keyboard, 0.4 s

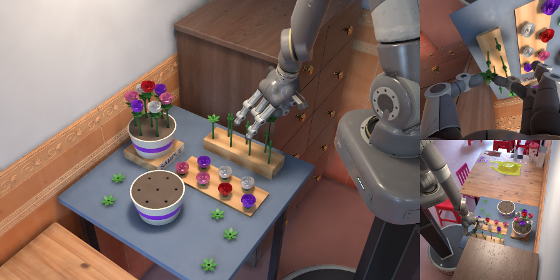R 177 862 1109, -16 97 16, -84 -5 -53, 20, tips 0 -25 159, 30 94 176, 0 18 161, -30 95 176. Base. Camera 1827, 0 65 76, 100 0 0

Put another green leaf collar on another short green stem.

> a4 f33 w4 x15
